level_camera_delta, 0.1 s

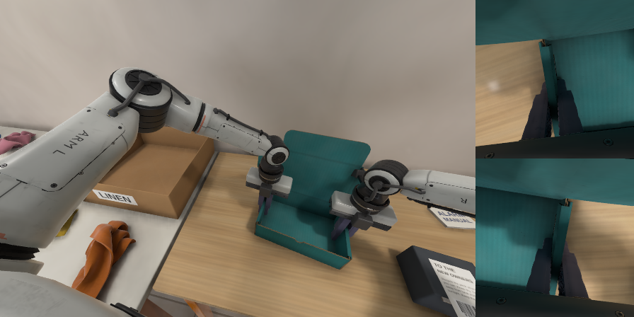R 314 495 242, 0 100 0, 92 0 -39, 10. L 93 491 337, 0 100 1, 92 1 -39, 9. Base. Camera 512, 0 61 79, 100 0 0

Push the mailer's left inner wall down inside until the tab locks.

R500500500500500500515 L501503499500499500495 B500500500
